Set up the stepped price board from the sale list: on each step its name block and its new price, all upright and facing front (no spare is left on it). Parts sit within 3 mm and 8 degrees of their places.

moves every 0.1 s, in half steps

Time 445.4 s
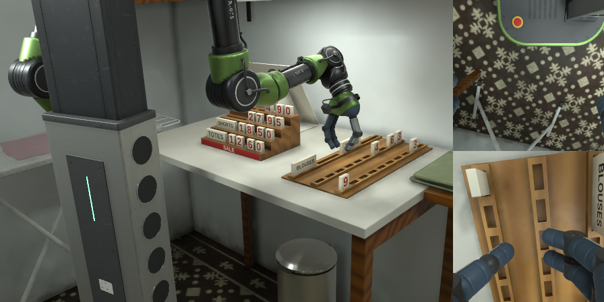C519 R575610561494600497433498574026t500478646i512521646m488521646e505557518 L404660575502600502441502420126t500575645i512426647m488426647e381546535

B482552528
B485545525
B489534519
B493520512
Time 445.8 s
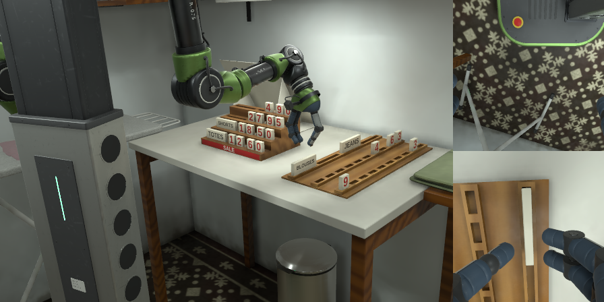C519 R554610574495600497428499569026t500478646i512521646m488521646e485557527 L382660577502600502446503416126t500575645i512426647m488426647e359546536

hold
hold
hold
hold
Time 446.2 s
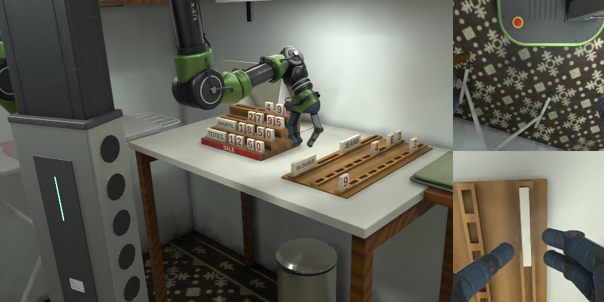C519 R555611574494600497428498569026t500478646i512521646m488521646e484557528 L383659576501600502446502416126t500575645i512426647m488426647e357546536

hold
hold
hold
hold
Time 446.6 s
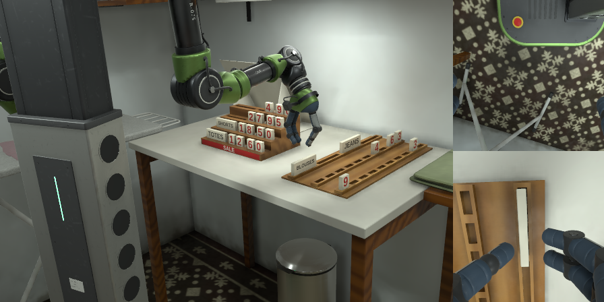C519 R554610574494600497428498569026t500478646i512521646m488521646e483557528 L382659577502600502446503416126t500575645i512426647m488426647e358546535

hold
hold
R502484496
R502474496502504501500
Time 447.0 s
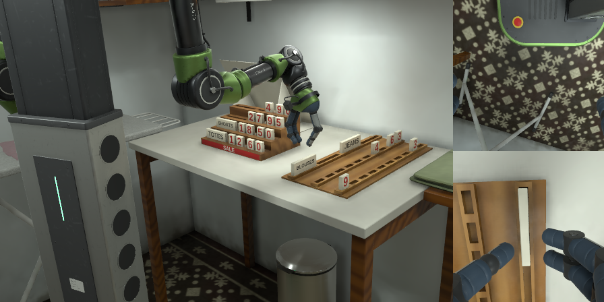C519 R555609574494600497428498569026t500478646i512521646m488521646e483557528 L382659577501600502446502416126t500575645i512426647m488426647e358546535

R505502491504508502500
R507540488504512502500
R507564488504512502500
R504560493502510501500
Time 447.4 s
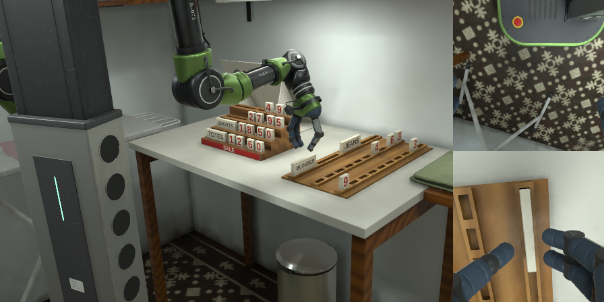C519 R556615573493600499432496573026t500478646i512521646m488521646e484557528 L382659577502600502446503416126t500575645i512426647m488426647e358546535

R502540496502506501500
hold
hold
hold
hold
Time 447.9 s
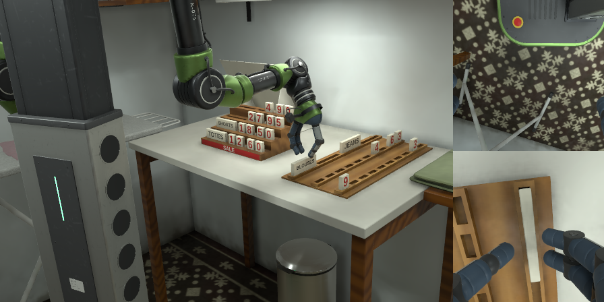C519 R556618572492600500433495574026t500478646i512521646m488521646e484557528 L382659577502600502446503416126t500575645i512426647m488426647e358546535

R496516500
R495532502t500504500i500496500m500496500
R495540502t500505500i500495500m500495500
R496536500t500505500
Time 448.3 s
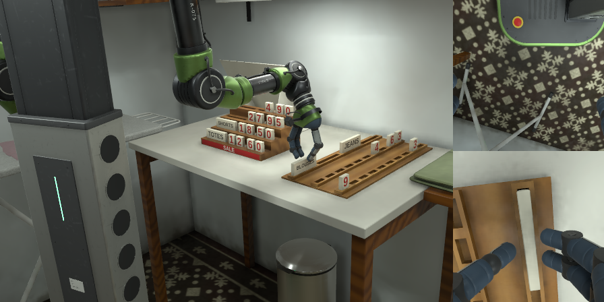C519 R555622573492600499433495574021t500481646i512519646m488519646e484557528 L382659577502600502446503416126t500575645i512426647m488426647e358546535

R498524499t500505500i500495500m500495500
R498512499t500505500i500495500m500495500
Rt500505500i500495500m500495500
R498496499t500505500i500495500m500495500
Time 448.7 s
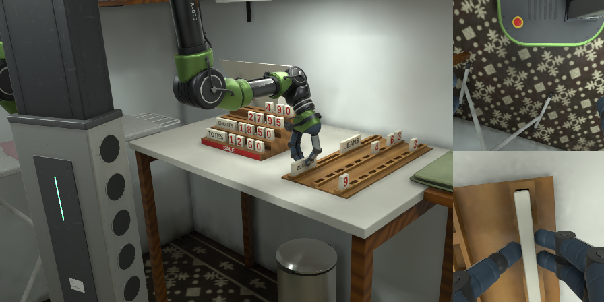C519 R555625573492600499433495574010t500486646i512513647m488514647e484557529 L382659577502600502446503416126t500575645i512426647m488426647e358546535

R498480499505502498500t500501500i500498500m500499500
R497462501511504497500t500511495i500492497m500492497
R493446508522508494500t500522488i500483492m500483492
R486438522532514492500t500530481i500477487m500476487
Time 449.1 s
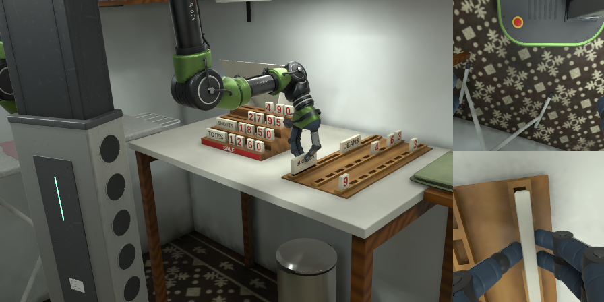C519 R555621573494600505435492575007t500488645i512512647m488512647e482557527 L382659577502600502446502416126t500575645i512426647m488426647e358546535

R472432551532526495500t500528483i500477488
R458432580530534500500i500476488m500476488
R450440603526540503500
R446452612524544506500
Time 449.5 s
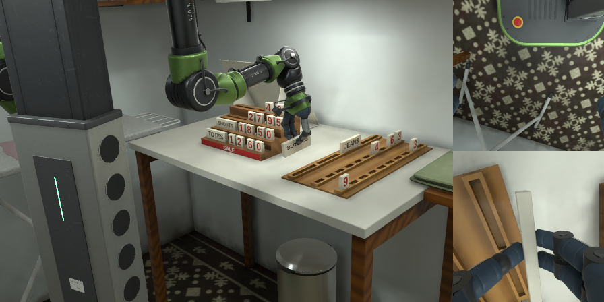C519 R550610584498598522447480583005t500490644i512512646m488512646e481557525 L382659576502600502446503416126t500575645i512426647m488426647e357546536

R446462612526544507500
R445466609526544510500
R448470604528542511500
R449470602528542511500
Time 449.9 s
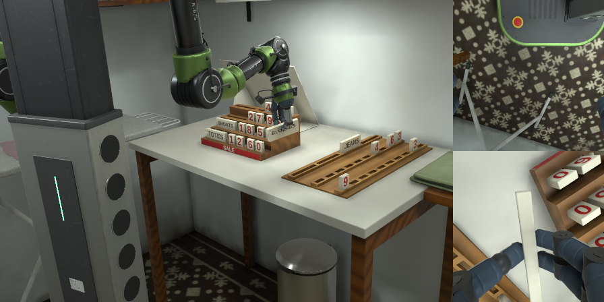C519 R541605602501593536469466589005t500490644i512512646m488512646e483557529 L382659577502600502446502416126t500575645i512426647m488426647e357546536

R448472599528542511500
R450472600529542514500
R450472600528542515500
R450472600525542516500
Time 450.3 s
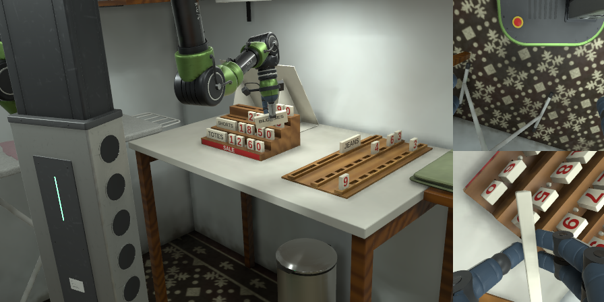C519 R533600618505587549493452587005t500490644i512512646m488512646e485557533 L382659577502600502446503416126t500575645i512426647m488426647e357546535

R449472602523542517500
R446472603519544520500
R445470604516544520500
R444468606513544523500
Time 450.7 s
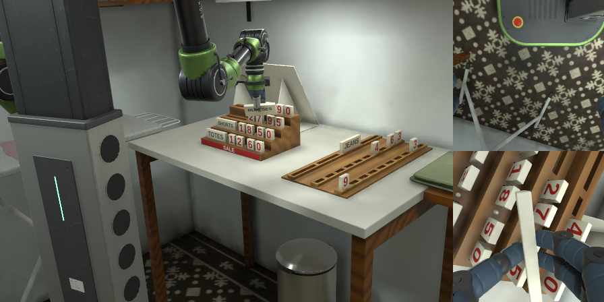C519 R525596635510582556518443580005t500490644i512512646m488512646e487555541 L382659577502600502446503416126t500575645i512426647m488426647e357546536

R443468608509544525500
R444466611504546525500
R442468614500546525500t500526485
R438472617498546524500
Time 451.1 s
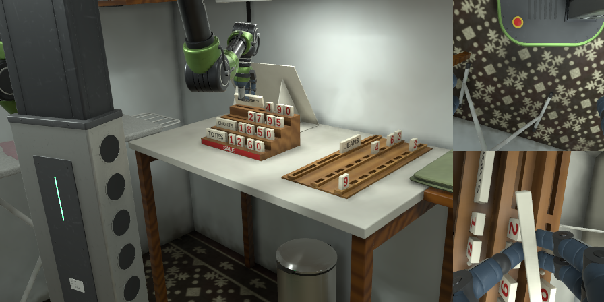C519 R516591653514582556545445570005t500490644i512512646m488512646e489552554 L382659577502600502446503416126t500575645i512426647m488426647e357546535

R438492617496544523500
R439516610493542521500
R456538581484534521500
R472550546473524520500
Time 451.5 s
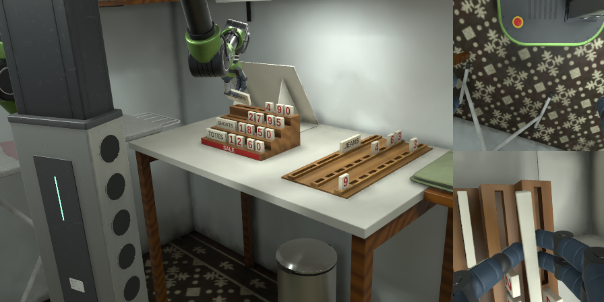C519 R507592670516586548566454559005t500489644i512512646m488512646e490544570 L382659577502600502446502416126t500575645i512426647m488426647e357546535

R489554519464512519500
R499550506461506517500
R502540501466502516500
R501530498474500511500
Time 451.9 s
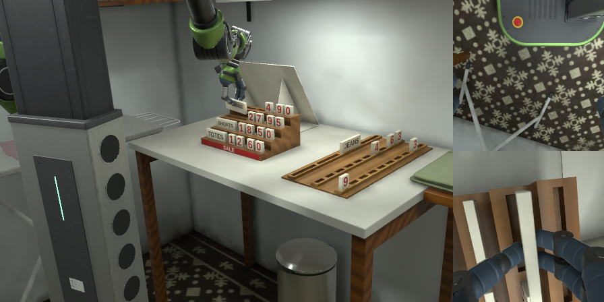C519 R505601673510595529573473563005t500490644i512512646m488512646e493534584 L382659577502600502446502416126t500575645i512426647m488426647e357546535

R500518496
hold
R500502496496500503500
R499500497499500502500
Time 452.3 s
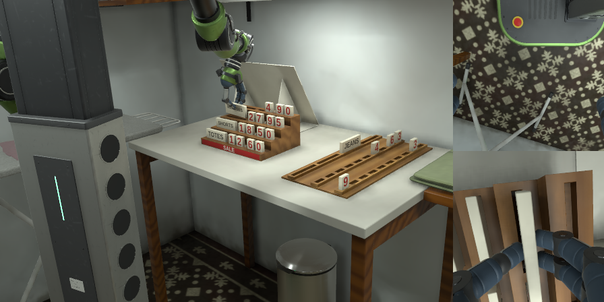C519 R505604673507597523574479564005t500490644i512512646m488512646e495530588 L382659577502600502446502416126t500575645i512426647m488426647e357546535

Rt500526486i500475487m500475487
hold
hold
R498502499
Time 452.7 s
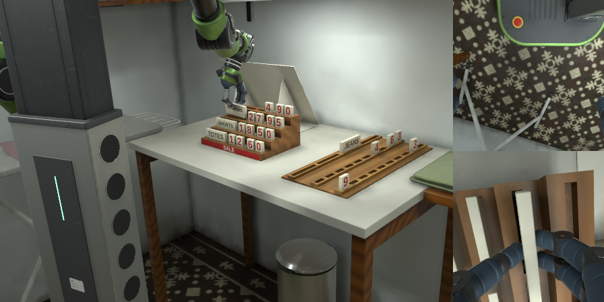C519 R505604673507597523574480564005t500489644i512512646m488512646e495529589 L382659577502600502446502416126t500575645i512426647m488426647e357546535

R496506498
R496510498500498500500
R498510499
R499508497
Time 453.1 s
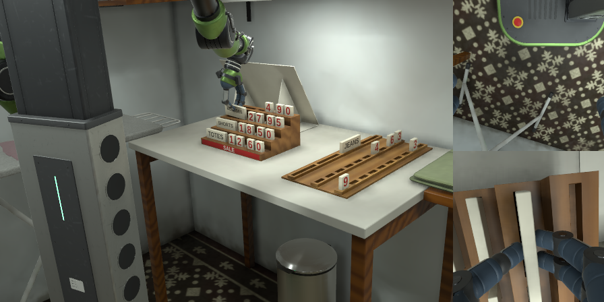C519 R505606673507597522573480565005t500489644i512512646m488512646e495529589 L382659577502600502446503416126t500575645i512426647m488426647e357546535

R503506495
R503506495
R503508495
R501510498496500498500
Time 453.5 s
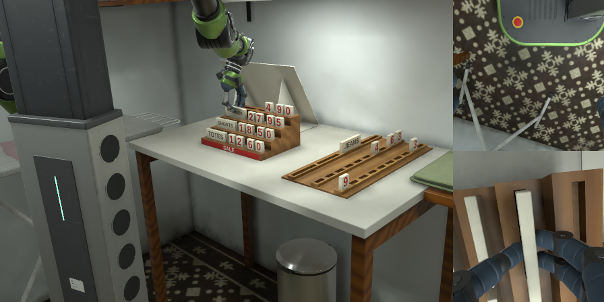C519 R505607673506597523573480565005t500489644i512512646m488512646e495529590 L382659577502600502446503416126t500575645i512426647m488426647e357546535

R497512501494500494500
R496512503490500492500
hold
R498502499496500495500
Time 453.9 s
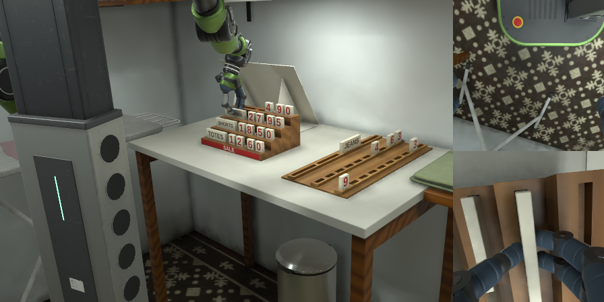C519 R505609673510598518573481566005t500489644i512512646m488512646e495524594 L382659577502600502446502416126t500575645i512426647m488426647e357546535

hold
R499498497
hold
hold
Rt500521489i500480490m500480490
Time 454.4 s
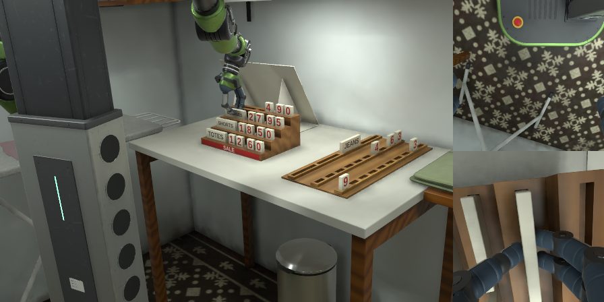C519 R505609673510598518572480566005t500489644i512512646m488512646e494523594 L382659577502600502446503416126t500575645i512426647m488426647e357546535

Rt500508497i500492497m500492497
Rt500499500i500501500m500501500
Rt500498500i500502500m500502500
Rt500498500i500502500m500502500
hold
Rt500498500i500502500m500503500
R499486497503500499500t500493500i500506500m500506500
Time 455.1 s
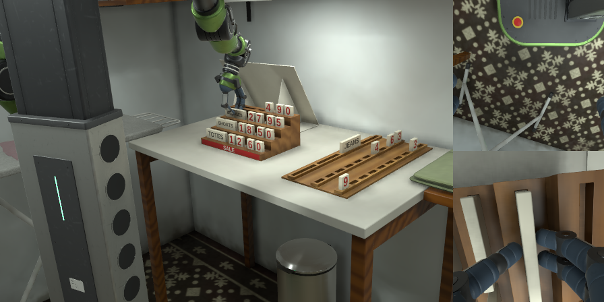C519 R505609673510598518572480566013t500485645i512515647m488516647e494523595 L382659577502600502446502416126t500575645i512426647m488426647e357546535

R499474497505500498500
R504462493515496494500t500494501
R510456485524490490500
R524458470530482487500i500501500m500501500
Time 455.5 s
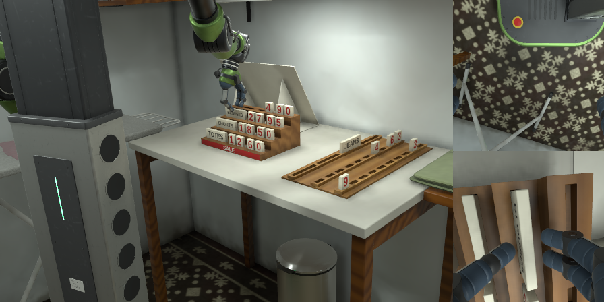C519 R506603673513596526570472566025t500479646i512520647m488520647e493531588 L382659577502600502446502416126t500575645i512426647m488426647e357546535

R537466454534474484500i500501500
R552476435527466485500
R564486421519460486500
R571494411512456486500
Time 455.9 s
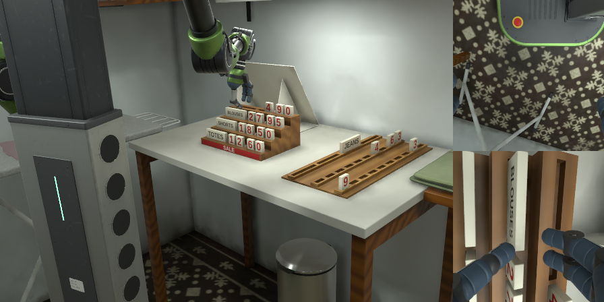C519 R514599663513590542554458573025t500478646i512521647m488521647e492543571 L382659577502600502446503416126t500575645i512426647m488426647e357546535

R573502408509454484500
R572504410507452483500
R571506411503452481500
R569506412501452482500
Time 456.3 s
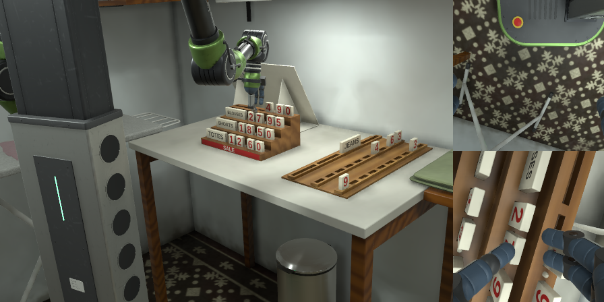C519 R526600650509587549529451582025t500478646i512521647m488521647e493550559 L382659577502600502446502416126t500575645i512426647m488426647e358546535

R569506412496454482500
R568506414494454483500
R568506414488454484500
R568506414483454486500
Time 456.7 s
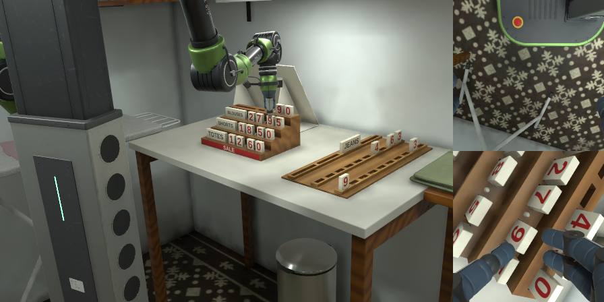C519 R535601638505587548506452587025t500478646i512521647m488521647e493552551 L382659577502600502446502416126t500575645i512426647m488426647e358546535

R568504414480456487500
R567506411476456489500
R568506410474458490500
R571508409473458492500
